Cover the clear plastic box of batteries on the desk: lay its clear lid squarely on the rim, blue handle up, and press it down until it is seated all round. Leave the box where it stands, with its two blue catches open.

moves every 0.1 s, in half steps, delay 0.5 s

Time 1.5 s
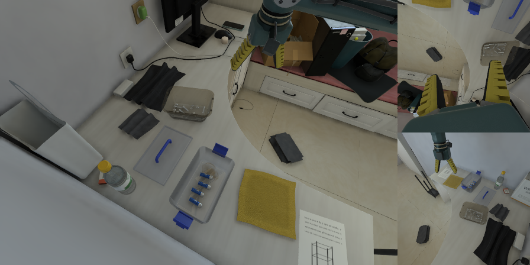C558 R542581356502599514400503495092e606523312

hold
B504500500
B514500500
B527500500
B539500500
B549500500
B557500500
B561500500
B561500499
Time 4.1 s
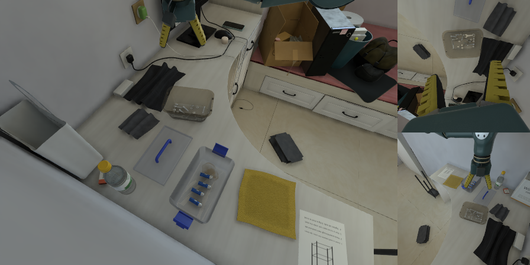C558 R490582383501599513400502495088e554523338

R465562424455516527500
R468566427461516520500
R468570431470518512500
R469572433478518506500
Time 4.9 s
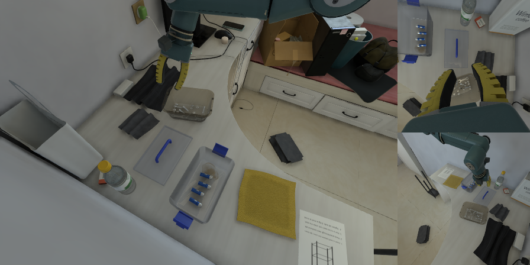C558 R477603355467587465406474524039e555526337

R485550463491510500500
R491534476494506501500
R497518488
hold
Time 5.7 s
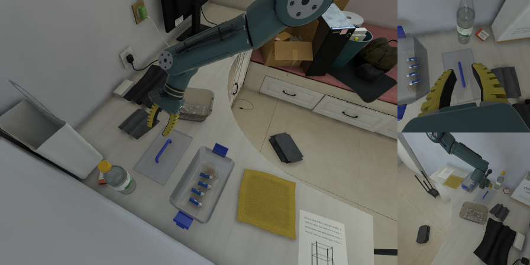C558 R468630334459579455413480545039e544532342

R500526500e498524501
R500540500e496536500
R500550500e492542502
R500550500e494542501
R500542500e500542500
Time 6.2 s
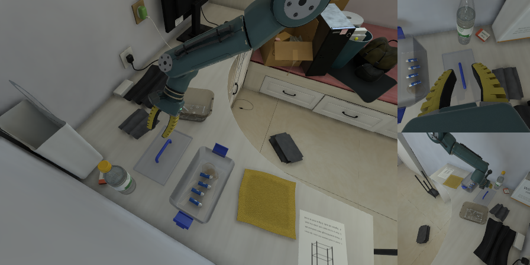C558 R468631334459579455413480545039e543532342

R500538500e502540499
R500530500e506538499
R500516500e511528499
hold
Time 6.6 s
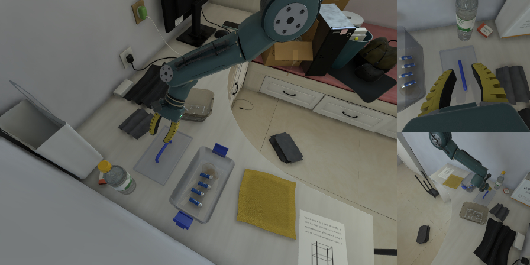C558 R468641334459579455413480545039e542541342

hold
hold
hold
R496518495
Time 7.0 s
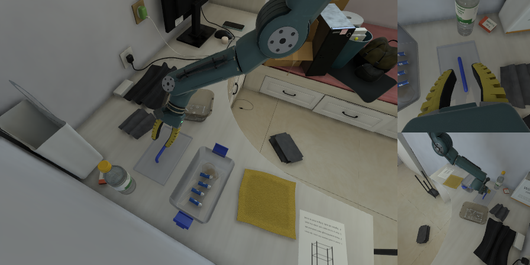C558 R467648334459579455413480545039e543549342

R491536491
R491546491
R495552494
R497546497
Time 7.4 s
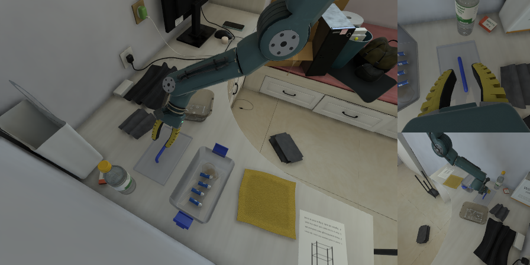C558 R468648334459579455413480545039e543549342

R497530499
R500516500
hold
R500500500
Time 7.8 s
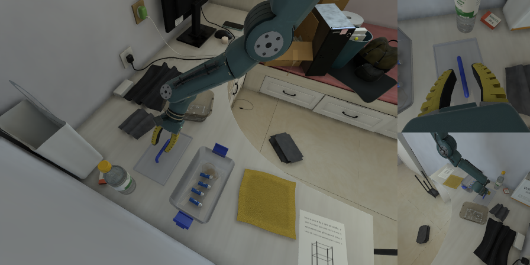C558 R466659332459579454413480545039e533551343

hold
R500500500500500500461
hold
R500500500
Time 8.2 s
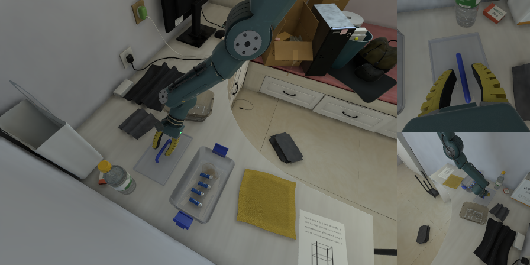C558 R466662332459579455413480545039e527551344

hold
hold
hold
hold
